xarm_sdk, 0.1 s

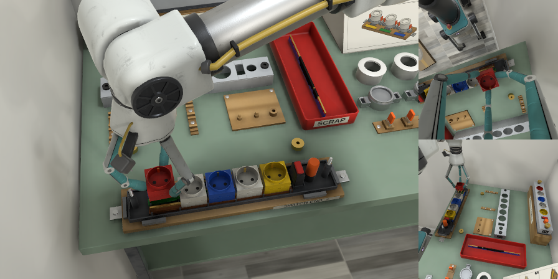R 468 137 92, 0 0 -100, 82 57 0, 43, tips 0 -31 198, 21 12 198, -25 15 199. Camera 125 138 645, 58 -14 -80, -27 -96 -2
arm.set_servo_cartesian([467.6, 136.7, 92.1, -179.9, 0.1, 124.5])
arm.set_gripper_position(211)
arm.move_thumb(0.0, -30.5, 198.4)
arm.move_index(21.4, 12.3, 197.5)
arm.move_middle(-25.3, 14.8, 198.7)

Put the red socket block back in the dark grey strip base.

arm.set_servo_cartesian([468.7, 135.7, 70.0, -179.8, 0.0, 122.0])
arm.set_gripper_position(139)
arm.move_thumb(0.0, -16.4, 195.1)
arm.move_index(9.4, 5.3, 194.5)
arm.move_middle(-9.3, -2.2, 192.8)
